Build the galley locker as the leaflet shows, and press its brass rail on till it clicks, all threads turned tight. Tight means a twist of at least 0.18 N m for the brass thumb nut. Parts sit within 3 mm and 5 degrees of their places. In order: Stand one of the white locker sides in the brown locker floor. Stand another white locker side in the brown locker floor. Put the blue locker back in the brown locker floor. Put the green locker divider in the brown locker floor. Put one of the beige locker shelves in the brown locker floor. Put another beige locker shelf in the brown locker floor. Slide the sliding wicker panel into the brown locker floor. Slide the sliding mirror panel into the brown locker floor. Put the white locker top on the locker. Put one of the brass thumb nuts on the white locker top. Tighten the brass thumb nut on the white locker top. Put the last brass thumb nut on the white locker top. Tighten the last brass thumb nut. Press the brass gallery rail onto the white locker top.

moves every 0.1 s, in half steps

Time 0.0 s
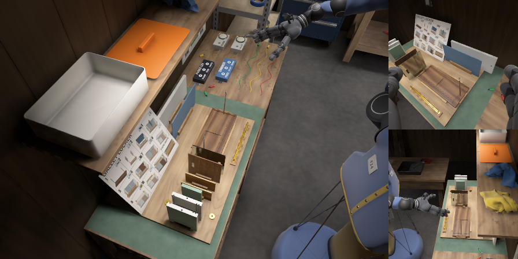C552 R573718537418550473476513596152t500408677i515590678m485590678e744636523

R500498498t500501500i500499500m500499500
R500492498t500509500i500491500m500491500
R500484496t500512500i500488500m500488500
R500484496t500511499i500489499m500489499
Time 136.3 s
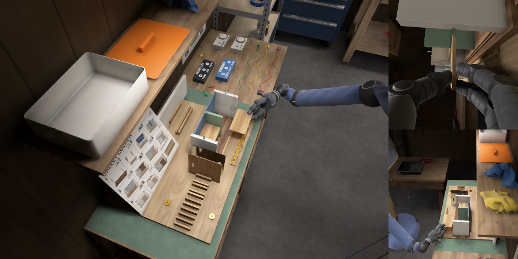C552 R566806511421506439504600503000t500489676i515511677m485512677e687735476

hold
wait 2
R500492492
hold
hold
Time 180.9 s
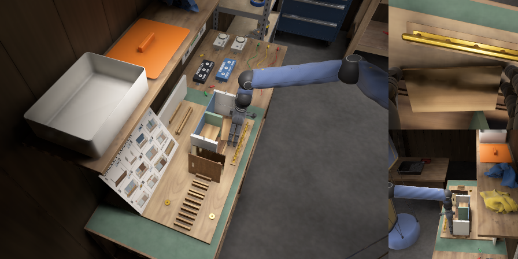C552 R546823496495600501474499403152t500408676i515590678m485590678e653704481

hold
Rt500505500i500494500m500495500
Rt500499500i500495500m500501500
Ri500498500m500501500
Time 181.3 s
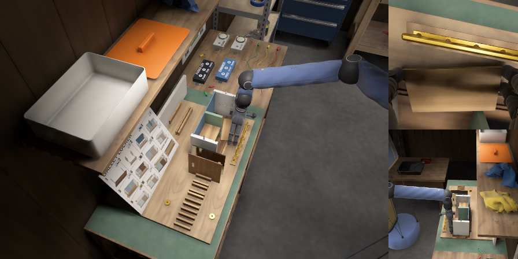C552 R546823496495600501474499403151t500411676i515582678m485587678e653704481

Rt500507503i500496502m500494502
Rt500515504i500492503m500488503
Rt500520505i500487504m500485504
Rt500518504i500487503
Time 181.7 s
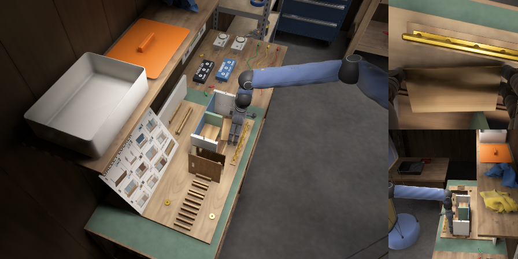C552 R546823496495600501474500403147t500414677i515582679m485585679e653704481

Ri500486503
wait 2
R502488496
R504476496
R506468496500502500500
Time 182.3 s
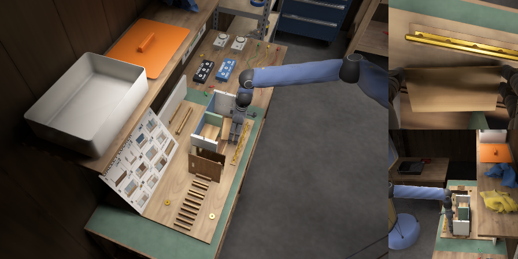C552 R547820496494600501474500403146t500414677i515582679m485585679e654704482

R508464496500504498500
R510456495500506498500
R512450495500506498500e498472506
R522452495498510496500e504460508
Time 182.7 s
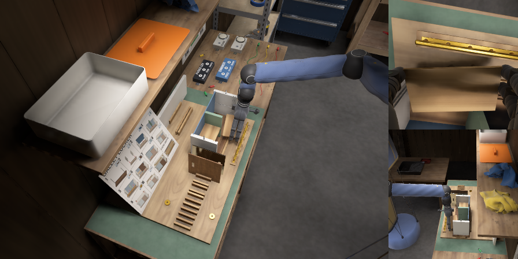C552 R549812495496600501470500405146t500414677i515582679m485585679e656699483

R528454493498514498500e511452513
R534462492500516498500e519458513
R536468492500516500500e527476511
R530476496500514500500e522490507
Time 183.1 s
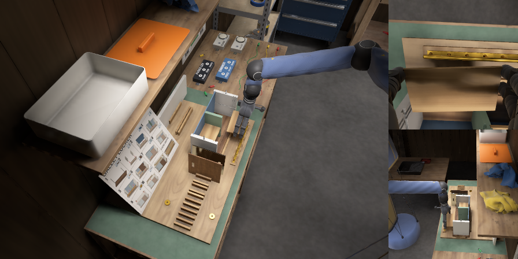C552 R556805494496600502459500409146t500414677i515582679m485585679e662691486

R522482501498512500500
R512488503498510498500
R506494502500506498500
hold
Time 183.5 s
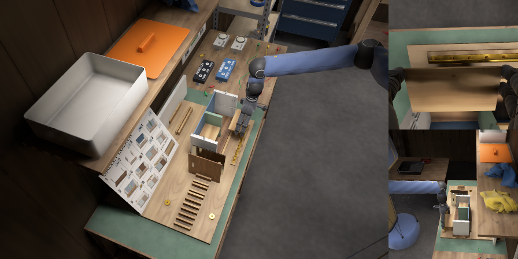C552 R558804495497600502454500411146t500414677i515582679m485585679e664690487

R502496498
hold
hold
hold
R498494498500502502500
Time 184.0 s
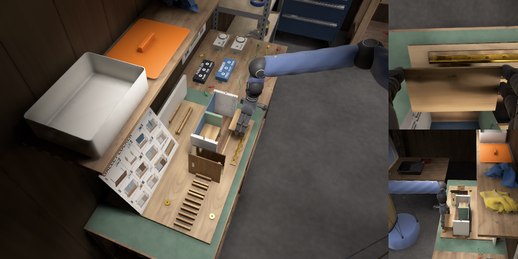C552 R558804495497600502454500411146t500414677i515582679m485585679e664690487

R496494498
R496494498
R496496498
hold
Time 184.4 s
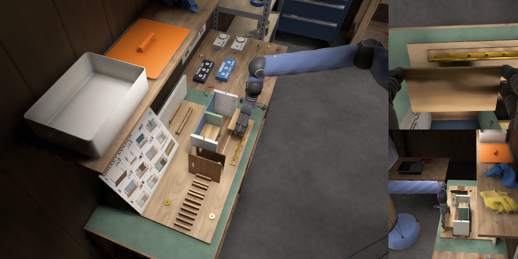C552 R557803495497600501453500412146t500414677i515582679m485585679e664690487

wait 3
R500496498
R498496498
R496496498
hold
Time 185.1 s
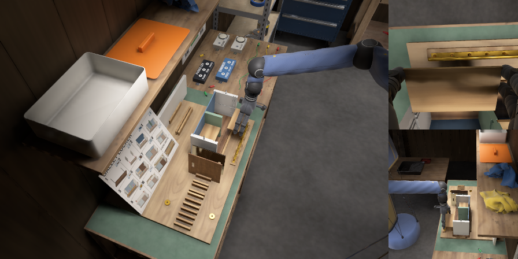C552 R556803496496600501453500412146t500414677i515582679m485585679e663690487

R498496498t500516504i500487503m500485504
R498496500
R496496500
R494496500
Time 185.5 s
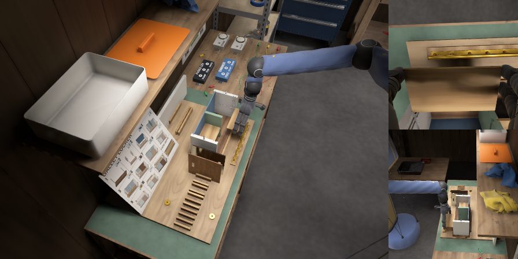C552 R555803496496600501453500412146t500414677i515582679m485584679e663690486

R492496502
R490494501
R490494501
R492496500
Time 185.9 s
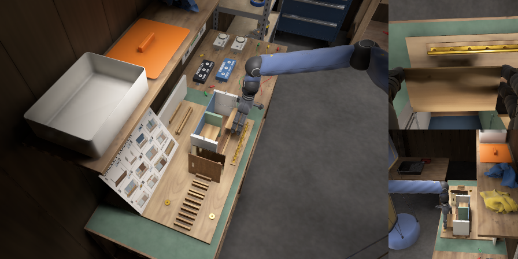C552 R553803497497600501453500412146t500414677i515582679m485584679e660690486

R492496500
R492496500
R490496501
R492496502
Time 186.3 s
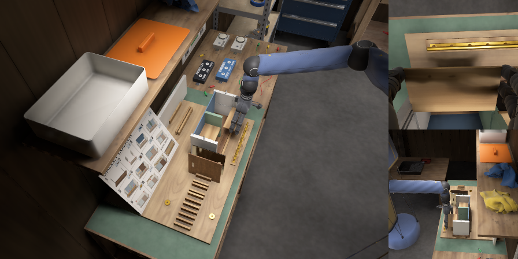C552 R551803498497600501453499412146t500414677i515582679m485584679e658690485

R494496500
R496496500
hold
hold
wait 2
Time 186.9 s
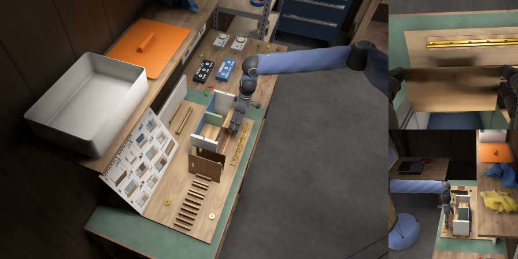C552 R550803498496600501453500412146t500414677i515582679m485584679e657690485

R500496498502498502500
R498496498
R498496498
R498496498
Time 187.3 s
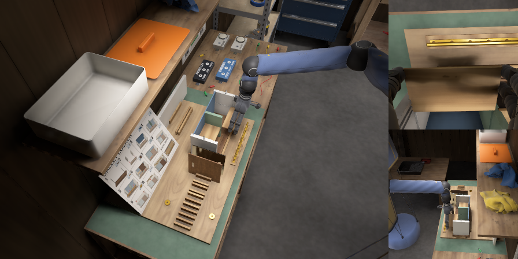C552 R550803498496600502454500411146t500414677i515582679m485584679e657690485

R498496498
R498496498
R498496498
R496496500
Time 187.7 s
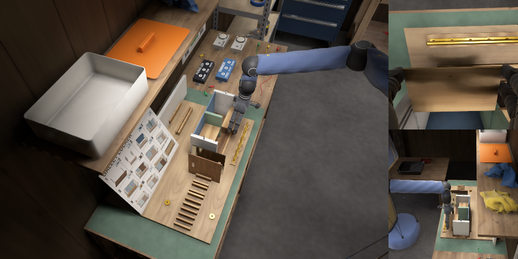C552 R549803499496600502454500411146t500414677i515582679m485584679e657690485

R494496500
R492496500
R492496500
R490496501
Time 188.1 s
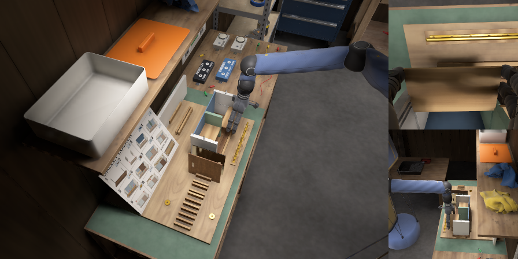C552 R547803499496600502454500411146t500414677i515582679m485584679e655690484

R490496501
R492496500
R492494500
R492494502
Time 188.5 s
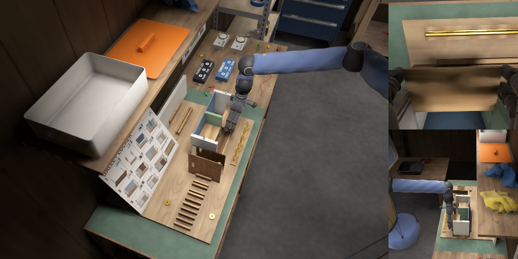C552 R545803500496600502454500411146t500414677i515582679m485584679e653690484

R492496502
R492496502
R492496500
R494496500
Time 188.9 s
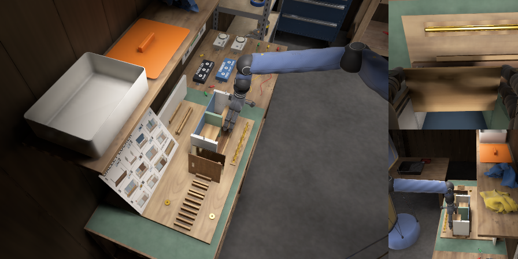C552 R543803501496600502454500411146t500414677i515582679m485584679e651691483

R496496498
hold
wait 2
Rt500508502i500494501m500492502
R500496498t500499500i500500501m500500501
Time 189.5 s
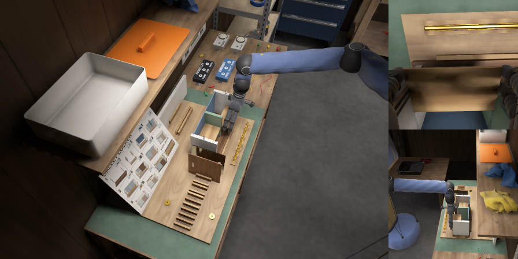C552 R543803501496600502454500411147t500414677i515582678m485584679e650691483

Rt500499500i500502500m500502500
Rt500498500i500503500m500503500
Rt500497500i500503500m500503500
Rt500496500i500505500
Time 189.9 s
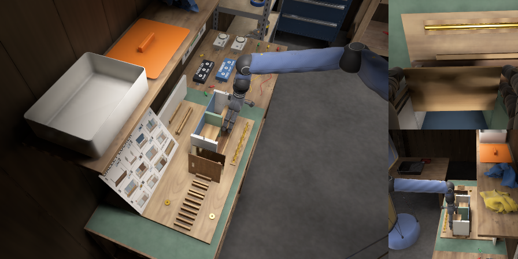C552 R543803501496600502454500411152t500410677i515586678m485589679e650691483

Ri500504500m500502500
Rt500499500i500503500
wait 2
R502492496
R504486496
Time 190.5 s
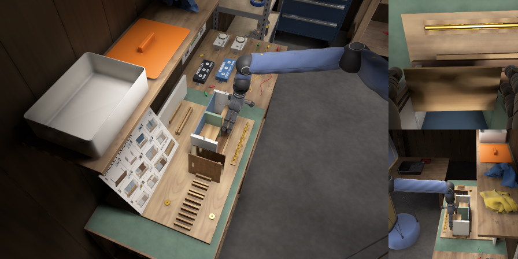C552 R543803501496600502454500411152t500408677i515591678m485591678e650690483

R508478494e500488502
R512474493e504480504
R516472491e504478506
R517476489e506480504
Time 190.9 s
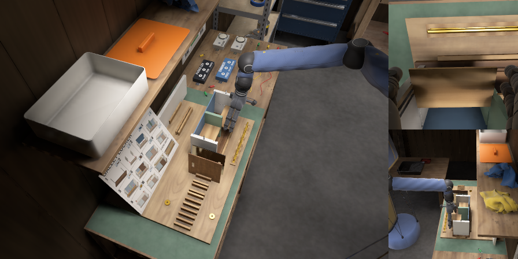C552 R545799500496600502454500411152t500408677i515591678m485591678e653686484

R512484493e502486502
R506492496
R504498496
hold
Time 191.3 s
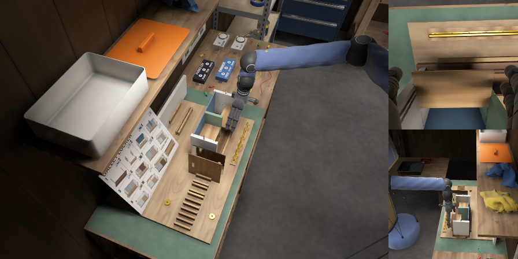C552 R546798500496600502454500411152t500408677i515591678m485591678e654684485

hold
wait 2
R500494496
hold
hold
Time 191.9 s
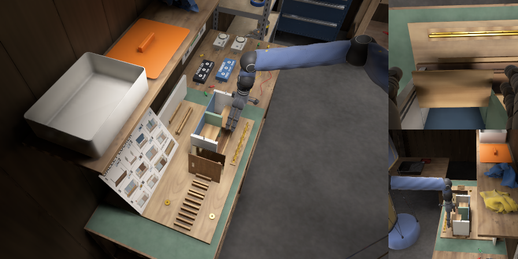C552 R546797500496600502454500411152t500408677i515591678m485591678e654684485

hold
R504498490502498504500t500509500i500492500m500492500
R509498484505496510500t500512500i500488500m500488500
R515500479509492516500t500511499i500490499m500490499
R515500475511490521500t500509499i500490499m500491499
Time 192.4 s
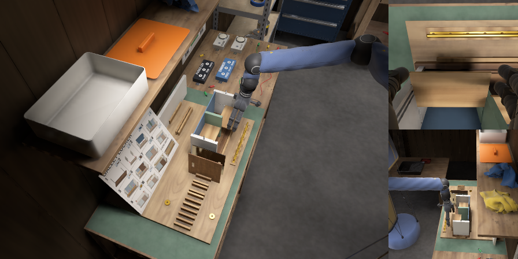C552 R547798498489599506457500410137t500420677i515579679m485579679e661684487

R517502471513490523500t500507500i500489500m500490500
R518502469515488525500t500506500i500495500m500490500
R516504469515488527500t500506500i500495500m500496500
R514506467515488527500t500502500i500499500m500501500
